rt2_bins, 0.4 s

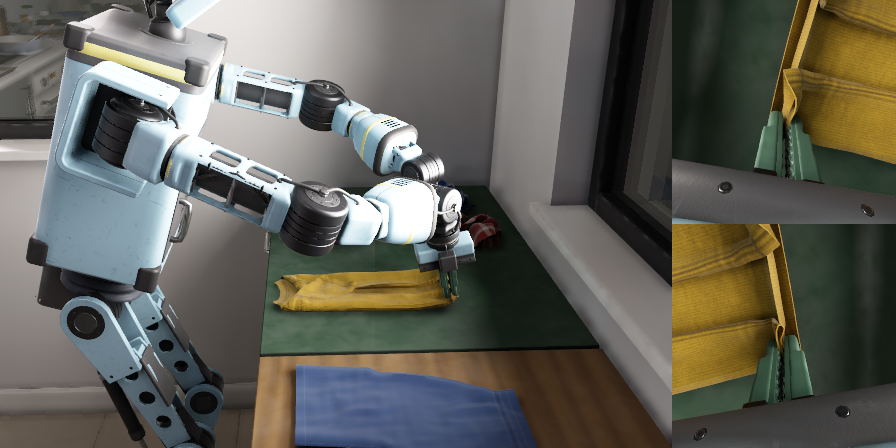R 617 -109 840, 20 14 -97, 98 0 20, 4. L 619 18 844, 22 -14 -97, -98 -1 -22, 5. Base. Camera 333 -1433 1533, 3 92 -38, 100 -4 0

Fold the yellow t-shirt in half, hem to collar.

0 130 128 128 127 127 128 243 129 128 128 128 127 128 240 128 128 128
